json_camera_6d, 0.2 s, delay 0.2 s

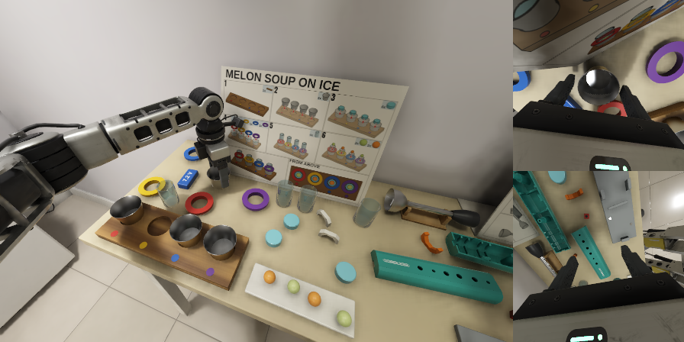R 401 138 262, 0 74 67, -43 60 -67, 79. L -110 7 590, 1 74 67, 49 58 -65, 83. Base. Head 10 42. Camera 441, 0 -74 -67
{"right": {"position": [0.401, 0.138, 0.262], "rotation": [0.901, 0.288, -0.324, -0.434, 0.603, -0.670], "gripper": 0.079}, "left": {"position": [-0.110, 0.007, 0.590], "rotation": [0.873, -0.334, 0.356, 0.488, 0.583, -0.649], "gripper": 0.083}, "base": [0.000, 0.000, 0.000], "head": [0.176, 0.733]}

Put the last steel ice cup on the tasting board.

{"right": {"position": [0.401, 0.138, 0.262], "rotation": [0.901, 0.288, -0.324, -0.434, 0.603, -0.670], "gripper": 0.079}, "left": {"position": [-0.110, 0.007, 0.591], "rotation": [0.873, -0.334, 0.355, 0.488, 0.584, -0.649], "gripper": 0.059}, "base": [0.000, 0.000, 0.000], "head": [0.176, 0.733]}
